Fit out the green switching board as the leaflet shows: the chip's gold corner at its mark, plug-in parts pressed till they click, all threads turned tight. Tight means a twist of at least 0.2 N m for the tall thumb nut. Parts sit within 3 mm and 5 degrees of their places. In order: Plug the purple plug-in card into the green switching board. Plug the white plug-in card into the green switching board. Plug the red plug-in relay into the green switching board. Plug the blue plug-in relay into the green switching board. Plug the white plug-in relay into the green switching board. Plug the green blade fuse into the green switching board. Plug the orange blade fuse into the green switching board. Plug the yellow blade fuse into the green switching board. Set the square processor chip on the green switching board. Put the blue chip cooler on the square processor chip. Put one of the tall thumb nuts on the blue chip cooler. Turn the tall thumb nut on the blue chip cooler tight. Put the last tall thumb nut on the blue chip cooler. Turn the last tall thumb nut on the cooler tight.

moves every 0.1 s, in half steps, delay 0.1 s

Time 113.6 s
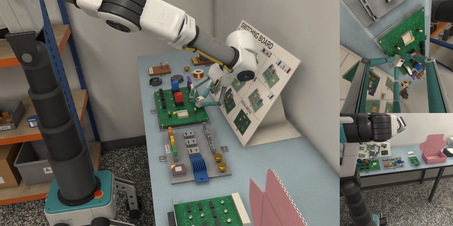C532 R516643495463582543452443567036t500483699i525514699m476514699e471539431

R502472496500488490500t500494500i500501500m500500501
R498476501503478483500i498499500m503499500
R495478503503468476500i496498500m503498500
R493480507502454467500i497498500m503498500
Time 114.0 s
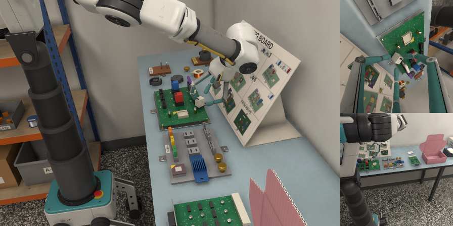C532 R517639494465584541443446562045t500473699i526515699m475515699e471536429

R491480511500442458500
R488482514500430454500
R488484514498422452500
R484488516497416453500
